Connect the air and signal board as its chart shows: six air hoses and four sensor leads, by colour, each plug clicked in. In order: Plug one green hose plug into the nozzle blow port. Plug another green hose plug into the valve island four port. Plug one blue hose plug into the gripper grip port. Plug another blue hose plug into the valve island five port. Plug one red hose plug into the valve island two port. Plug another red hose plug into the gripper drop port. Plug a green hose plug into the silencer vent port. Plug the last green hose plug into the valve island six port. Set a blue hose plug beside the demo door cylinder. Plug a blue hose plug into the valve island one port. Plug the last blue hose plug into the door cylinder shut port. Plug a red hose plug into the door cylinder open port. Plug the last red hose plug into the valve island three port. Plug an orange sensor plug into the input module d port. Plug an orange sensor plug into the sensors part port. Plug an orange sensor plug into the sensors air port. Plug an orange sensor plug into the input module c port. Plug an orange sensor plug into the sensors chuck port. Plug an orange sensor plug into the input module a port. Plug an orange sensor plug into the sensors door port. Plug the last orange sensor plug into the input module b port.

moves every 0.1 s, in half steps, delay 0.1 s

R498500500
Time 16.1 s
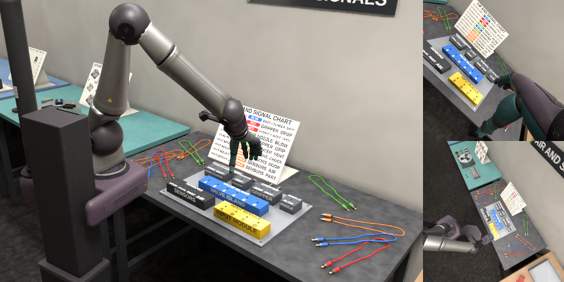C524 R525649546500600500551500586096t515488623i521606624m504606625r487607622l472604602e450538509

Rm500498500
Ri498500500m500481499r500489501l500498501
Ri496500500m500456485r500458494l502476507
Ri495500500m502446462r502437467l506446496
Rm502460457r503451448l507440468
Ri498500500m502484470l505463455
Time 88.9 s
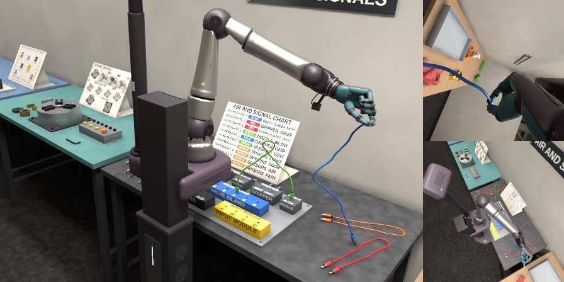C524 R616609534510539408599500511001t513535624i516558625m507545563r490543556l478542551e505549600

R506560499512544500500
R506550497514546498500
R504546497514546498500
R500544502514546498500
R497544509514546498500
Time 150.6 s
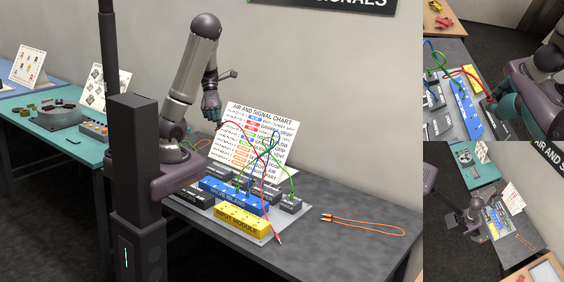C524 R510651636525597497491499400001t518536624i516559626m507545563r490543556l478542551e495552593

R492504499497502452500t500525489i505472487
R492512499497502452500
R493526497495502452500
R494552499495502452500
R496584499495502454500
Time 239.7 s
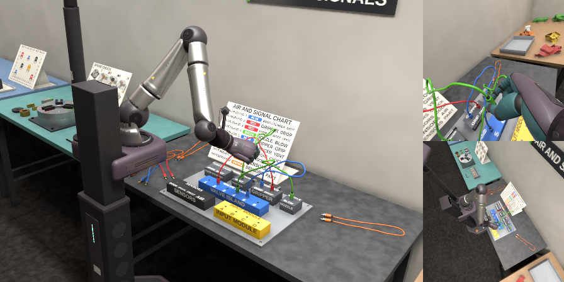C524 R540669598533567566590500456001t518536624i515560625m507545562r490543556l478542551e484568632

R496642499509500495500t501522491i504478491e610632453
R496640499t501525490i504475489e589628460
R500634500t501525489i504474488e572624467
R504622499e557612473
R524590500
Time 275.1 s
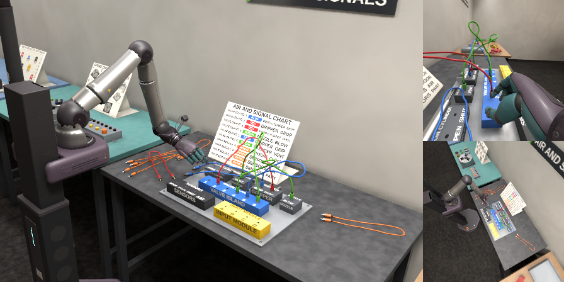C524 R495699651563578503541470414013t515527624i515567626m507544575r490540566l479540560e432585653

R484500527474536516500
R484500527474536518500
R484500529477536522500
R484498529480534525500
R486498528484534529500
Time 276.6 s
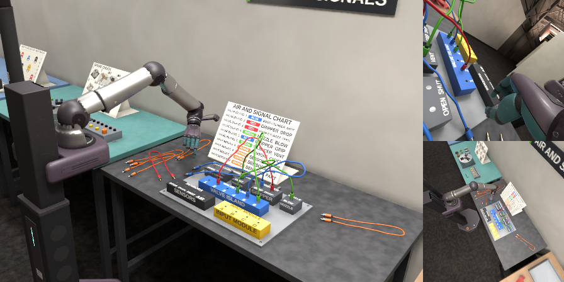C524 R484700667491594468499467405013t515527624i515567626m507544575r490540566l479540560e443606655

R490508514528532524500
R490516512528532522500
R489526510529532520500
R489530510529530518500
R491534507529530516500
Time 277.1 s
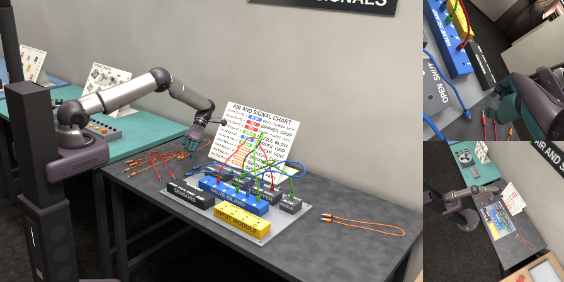C524 R481703671471595491480485403013t515527624i515567626m507544575r490540566l479540560e449610648

R493538505526528514500
R494542503522524511500e528536457
R496546501517518507500e525540464
R498544498
R498536498
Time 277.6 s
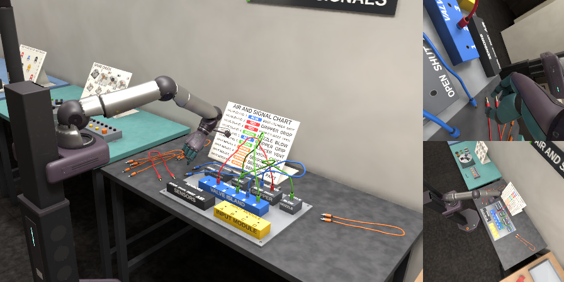C524 R480712673463592513464499407013t515527624i515567626m507544575r490540566l479540560e455616639

R498522500502502500500
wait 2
R498498498
hold
Rt500501500i500499500
R500506498503500504500t501503499i501497499m500500499
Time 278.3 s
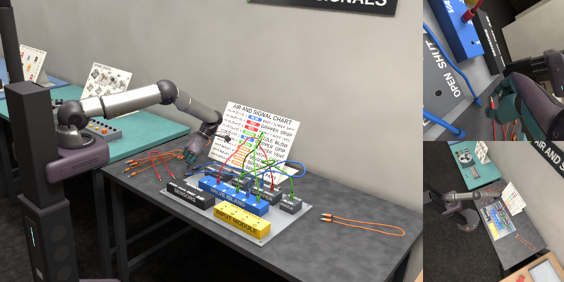C524 R480716673463592515463500407013t515527624i515567626m507544575r490540566l479540560e456620638

R500520498506500511500t501508498i501492498m500500497r500500498l500500498
R499534496507500517500t500502500i500498500m499500500r499500500l500499500
R499544496510500523500t500505499i500495499m500500499r500500499l500500499e510582497
R499544496507500519500t501509497i502491497m500500497r500500497l500500497e508580497
R499540496t500496501i500504501m500500501r500500501l500500501
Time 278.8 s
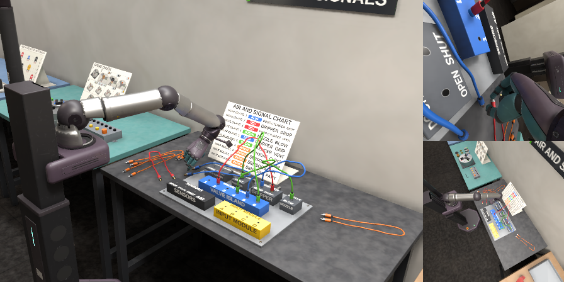C524 R480720673456588518463500407005t515532623i516562625m506544573r490540565l479539559e457628638

R500530498i499508502
R498520500m500500502r500500502l500500502
R498512500m500500501r500500501
R498506498
hold
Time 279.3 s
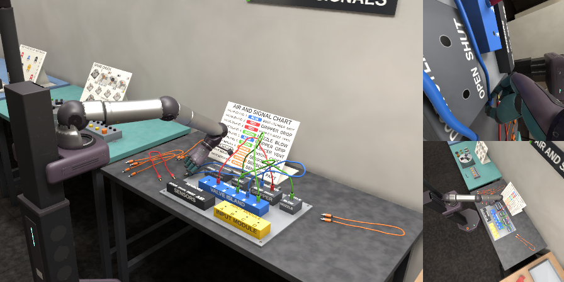C524 R480726673451585519463500407010t515529624i516565625m506544574r490540566l478539560e457637638

Rt500502500
Rt500506500i500496500
hold
Rt500505500i500496500
Rt500504500i501496500
Rt500499500i501495500
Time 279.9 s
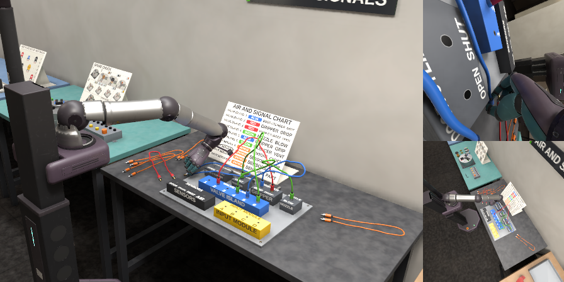C524 R480727673451585519463500407004t515534624i515562626m506544574r490540566l478539560e457637638

Rt501504498i501495498m500500499r500500499
Rt501511496i502489496m500500497r500500497l501500498
Rt502519494i503485494
Rt501515495i502487495m500500497r500500497l501500497
Rt501512496i501489496m500500497r500500497
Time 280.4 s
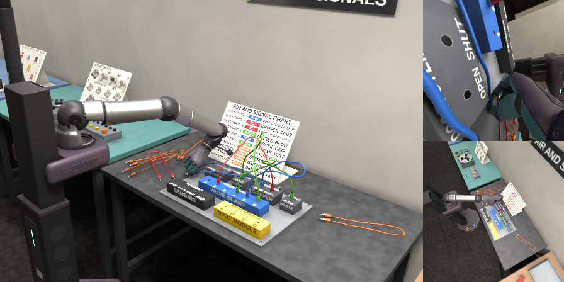C524 R480727673451585519463500407002t515535624i516560625m506544572r490540564l479539558e457637638

Rt501513495i501487495m500500497r500500497l501500498
Rt501508498i501492498m500500497r500500497l500500498
Rt501506498i501494498m500500497r500500497l500500498
Rm500500497l500500498
Rm500500497r500501498l500501498
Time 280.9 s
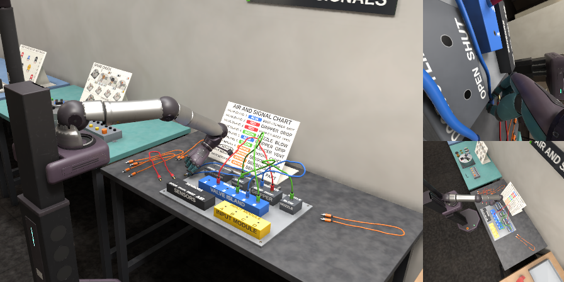C524 R480727673451585519463500407002t515535624i516560625m507544567r490540559l479539554e457637638

Rm500500497
R496500501
Rm500501499r500501499l500501499
hold
R496498501
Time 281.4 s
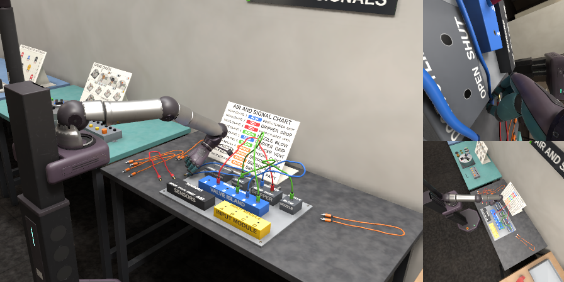C524 R480727673451585519463500407003t515535624i516560625m507545564r490541557l478541552e457637638

Rr499502499
hold
hold
R500478498t501508498i501492498
R500454498t502513496i502487496
R501418494t502514495i502486495
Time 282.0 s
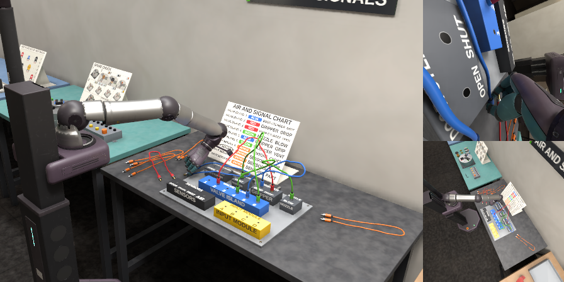C524 R479726674451585519463500407003t515535624i516561625m507545564r490543556l478541552e457636638

R504392489502496502500m500500499
R513372480500490502500l500501499
R520366471500482502500
R525364462500478500500t502517494i503483494
R528368457500472500500t503520492i504480492e482410491
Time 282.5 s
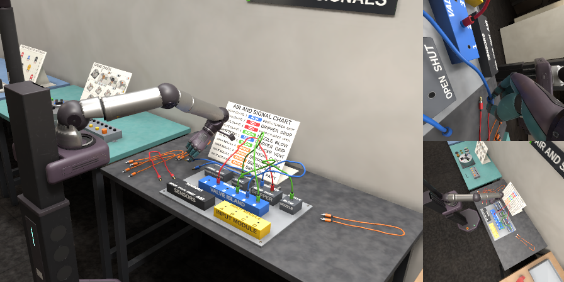C524 R482704671450585518467500405002t515536624i516560625m507545563r490543556l478542551e458620633

R535384448500468500500t502517494i503483494r500500499e475414506
R542406443500462500500t502514495i502486495e474430512
R547442434500458500500t502517494i501483493e483454505
R550470430500454500500t502515495i502484494
R550488428499454494500
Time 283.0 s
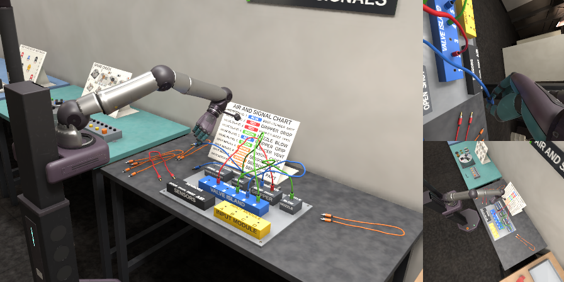C524 R489682660448585506491501400002t516536624i516560625m507545563r490543556l478542551e453603632

R546496432500456488500t502519493i503482493
R534496444502466475500t503522491i504479491
R522496458505476465500t503525489i504476489
R510496472508484456500t504528488i504472487
R503496481511488452500t505530486i500469484
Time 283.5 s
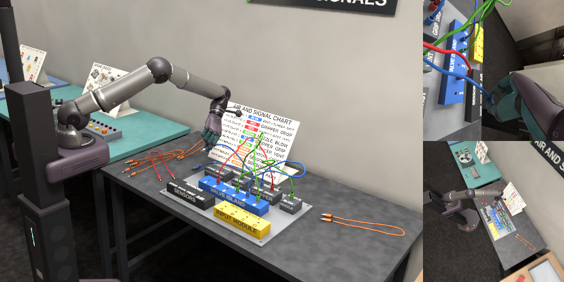C524 R499681646458590492519501402000t515537623i521560625m507545563r490543556l478542551e451594627

R496496488513492452500t508529486i503469484
R493496493513492452500i506470485
R491496495513494453500
R491498495513494453500t506527487i505473487
R491498495515494453500t504523490i504478490
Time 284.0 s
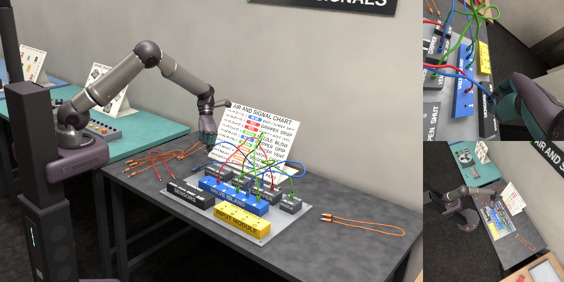C524 R500681644491600498527500404001t516537624i516559625m507545563r490543556l478542551e442579621

R490498498515494453500t503515494i503484494m500500499
R490498498515494453500t502513496i500486495
R490500498515494453500
R491502497515492453500m500500501
R491502495517492455500
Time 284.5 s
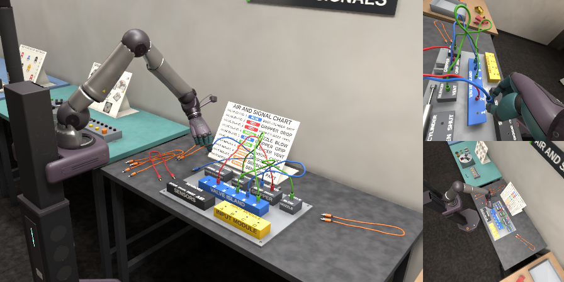C524 R500681644525596509531500405002t517535624i516559625m507545562r490543556l478542551e433569620

R491506495517494455500
R491514495517494455500
R491534495517494455500
R493558497518494457500
R494586499515494467500
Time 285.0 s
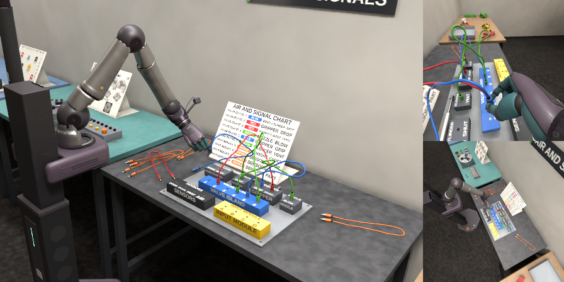C524 R500683643555581521536500407002t517535624i516559625m507545563r490543556l478542551e429567625

R494602501511496478500i502487496
R496600499
R496586501t501514495i502487495
R498566498502500498500i502486495
R498548498502500498500
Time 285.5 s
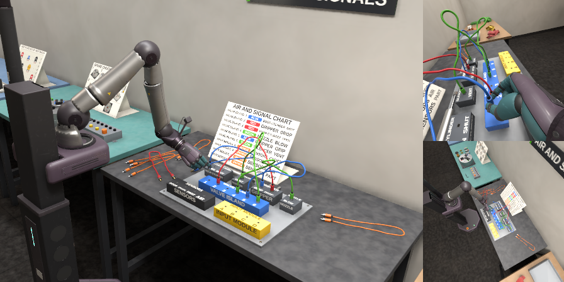C524 R500702644566570527538500408002t517536624i516560625m507545563r490543556l478542551e441584634

hold
R498512498
hold
hold
hold
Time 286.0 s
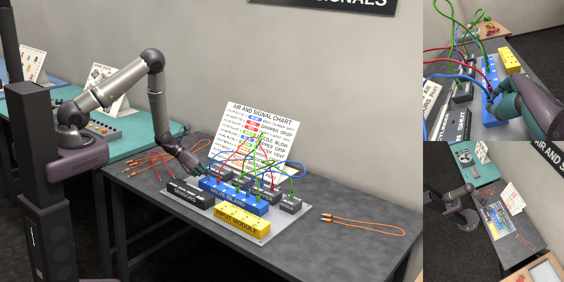C524 R499708643566569528538500408002t517536624i516560625m507545563r490543556l478542551e445589636

hold
hold
hold
hold
R500498498
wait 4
R500500498t500514495
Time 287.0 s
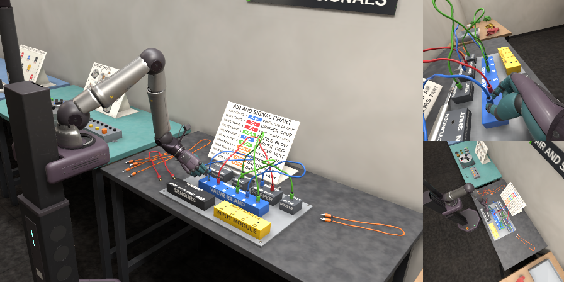C524 R500708643566570528538500408002t517536624i516560625m507545563r490543556l478542551e445589636

R501500496
R503504495
R501508496
R499510496
R500510498
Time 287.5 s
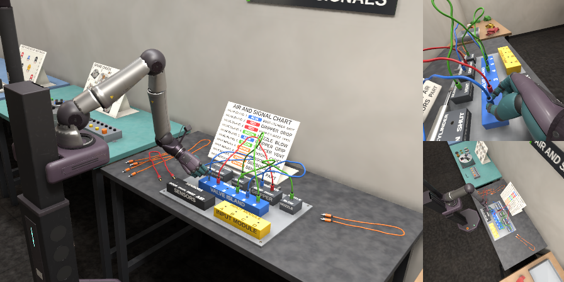C524 R500709643566570528538500408002t516536624i516560625m507545563r490543556l478542551e445590636

R500512498
R498512498
R498510498
hold
Rt500517493i503483493
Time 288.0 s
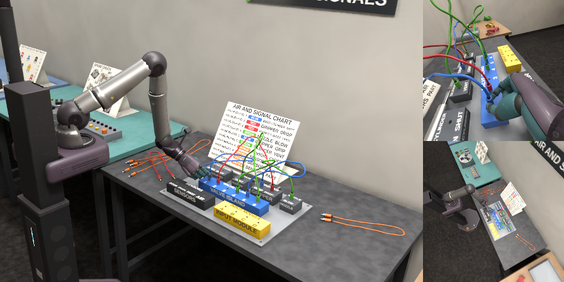C524 R500711643566569528538500408002t516536624i516560625m507545563r490543556l478542551e446592637

Rt501520492i504480492
Rt501523490i505477490
Rt501526488i504474488
Rt502529486i506471486
Rt502530486i506470485
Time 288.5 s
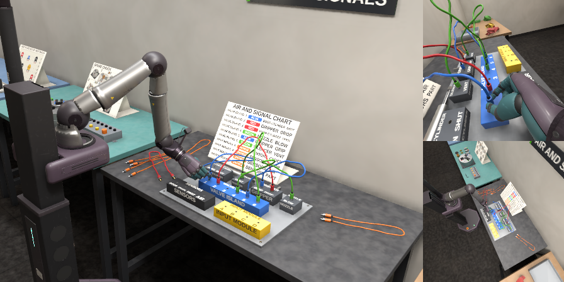C524 R500712643566569528538500408001t517536624i516559625m507545563r490543556l478542551e446593637

hold
Rt502531485i506469484
R494504499
R492506501
R492512501
R494518503
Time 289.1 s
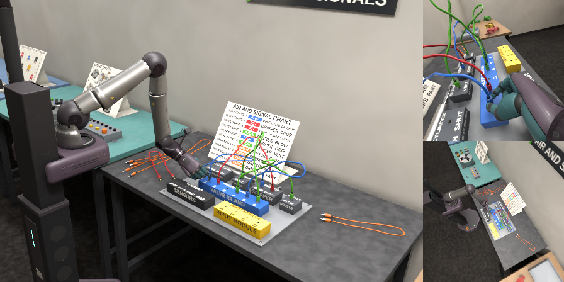C524 R500712643567569528538500408001t517537624i516559625m507545563r490543556l478542551e447593637

R494522503
R495520505
R493522505
R493524507
R493526507
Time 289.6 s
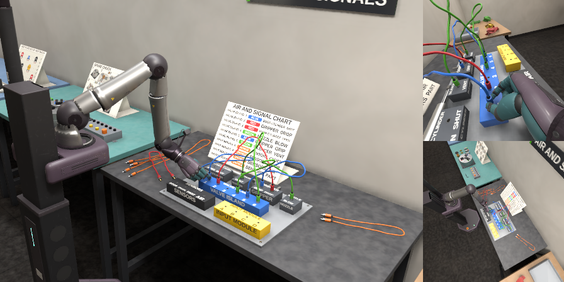C524 R500713643567569527538500408000t518537624i516560625m507545563r490543556l478542551e447595638

R495522507
hold
R497516507
R497510505
R498506502
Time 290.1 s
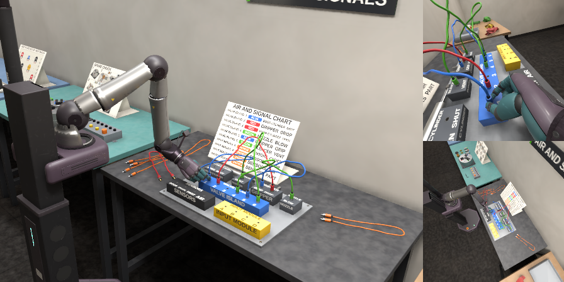C524 R499715643568568527538499407000t518537623i516560625m507545563r490543556l478542551e448596639

R498506502
hold
hold
R498502502
R498496500
R498496500
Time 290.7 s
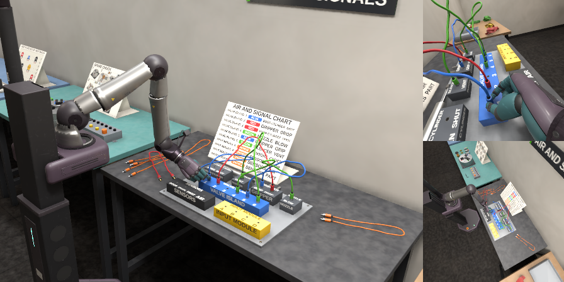C524 R499714643567569527538500408000t517537623i516560625m507545563r490543556l478542551e447595638

Rt503531485
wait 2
Rt502517494i503483494
Rt500501500i500499500
Rt500498500i500502500
Rt500496500i500504500
Rt500492500i500505500m500500502r500499502l500499501
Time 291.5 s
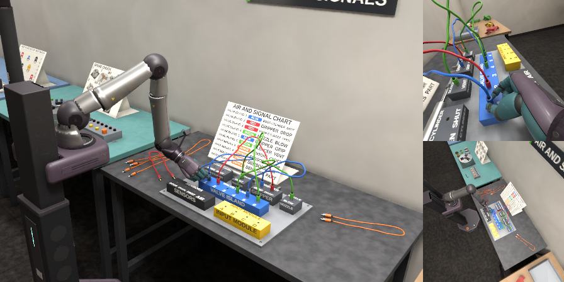C524 R499714643566570528538500408003t517535624i515562626m507545563r490543556l478542551e447595638

Rt499493500i499505499m500500504r500498506l501497503
Ri499502500m500500505r500499504l501498506
Rm499499508r500497504l501498505
R493488495i500499500r500499505l500500502
R484472490m500499504l500500502
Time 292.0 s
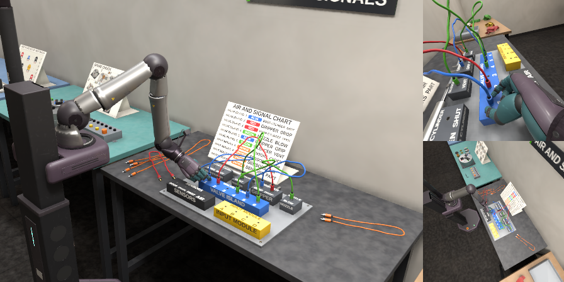C524 R499714643566570528538500408013t516528624i515568625m507544569r490541561l478539556e447595638

R472448490498502502500i500499500m500500502r500501503
R461428494497504507500m500500502
R455426509494508515500r500500501l501500502
R450440530490514526500e452432491
R449464550487520534500
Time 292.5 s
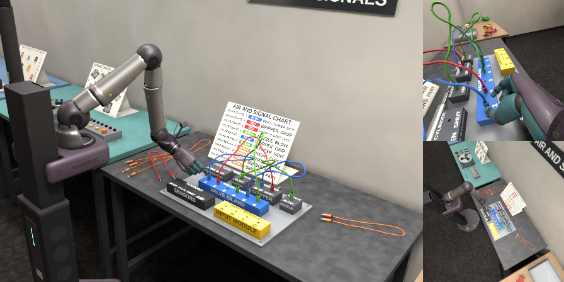C524 R493704642564572525536500407013t516528624i515567625m506543574r490540565l478539558e441584636

R449482564488522540500
R448492569490522542500
R449496566492520542500
R454496560492518538500
R461498548493516531500
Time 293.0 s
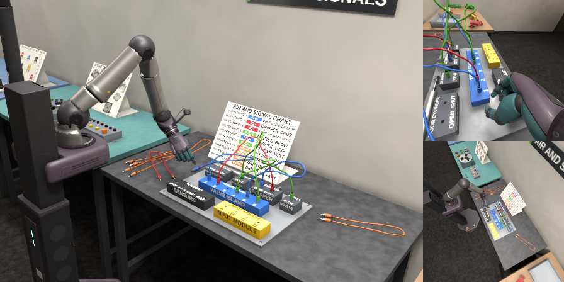C524 R482699654546588511522500403012t516528624i515567625m506543574r490540566l479539559e436578637

R470500539496512525500
R476500528497510519500
R484500517500506512500
R491498507
hold
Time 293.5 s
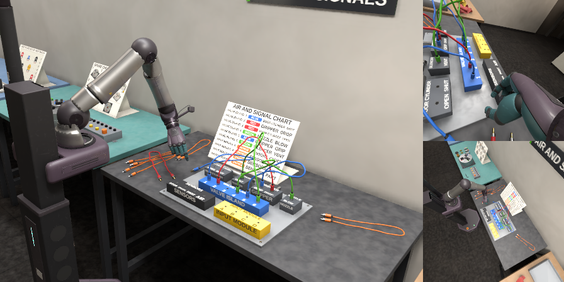C524 R476699662530595504513500401012t516528624i515567625m506543574r490540566l479539559e437580638

R498500500500500502500
R500500498
hold
hold
B506494500
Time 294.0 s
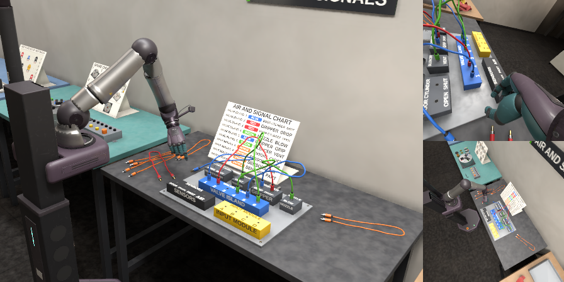C524 R475699663528596504513500401012t516528624i515567625m506543574r490540566l479539559e438581638

B517483501
B528472501
B535465501
B537463502
B534466502
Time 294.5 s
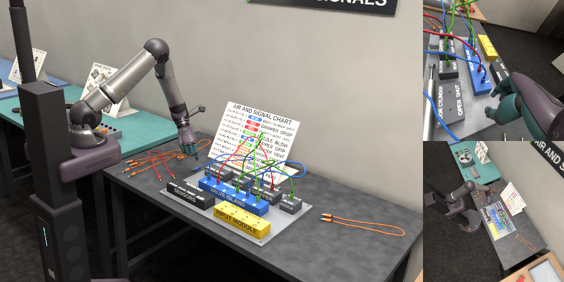C524 R490699663529596504513501401012t516528624i515567625m506543574r490540566l479539559e453581638

B527473501
B516484500
hold
hold
hold
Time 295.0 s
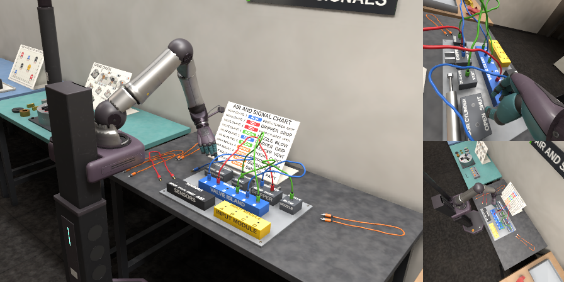C524 R507700664528596504513501401012t516528624i515567625m506543574r490540566l479539559e469580639

hold
hold
hold
hold
R491498507499504506500
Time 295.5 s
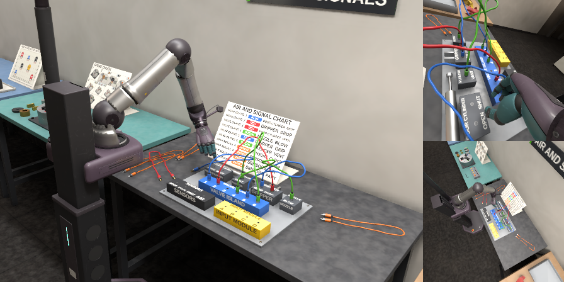C524 R506700665528596504513501401012t516528624i515567625m506543574r490540566l479539559e469581640

R485498519498506512500
R473498533497512523500
R464500544499516531500
R455498551500520536500
R452500556498522539500
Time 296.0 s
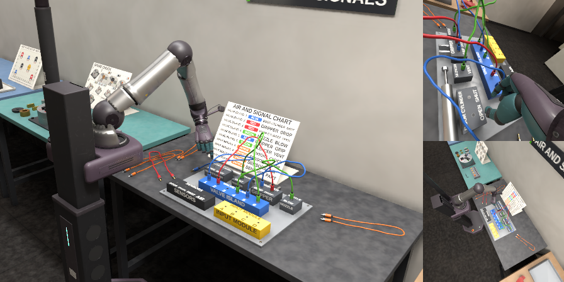C524 R502699669518598502508500400012t516528624i515567625m506543574r490540566l479539559e471583641

R452508556500522540500
R452522556500520540500
R457536549502520540500
R462546544503518536500
R472554531505516530500
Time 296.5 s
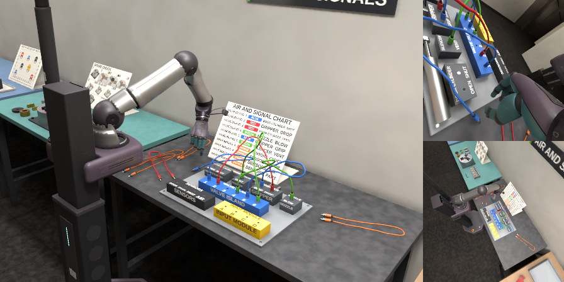C524 R492702681490599501492500400012t516528624i515567625m506543574r490540566l479539559e476594645

R483558521503512522500
R491552509
R496542503
R498524498
hold
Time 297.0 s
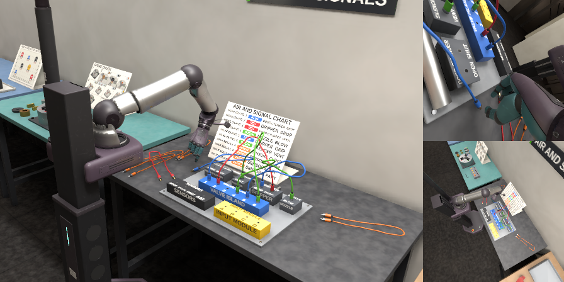C524 R487714686475597504484500401012t516528624i515567625m506543574r490540566l479539559e481607648

hold
R500500498
hold
hold
R500512498501500508500t499501500i500497499
R502526498502500514500t500506499i501492498m500500498r500500499l500500499
